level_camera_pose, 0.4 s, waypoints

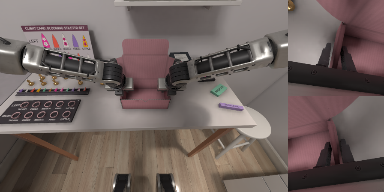R 111 407 378, -1 87 49, 100 0 1, 24. L -99 405 377, 0 87 49, 100 0 1, 24. Base. Head 0 50. Camera 450, 0 77 64, 100 0 0
R528602344499587549600500501024 L475601344500587549600500501024 B500500500 E500500

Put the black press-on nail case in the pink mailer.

R537588346508589545597504477053 L471584339503590544597507479024
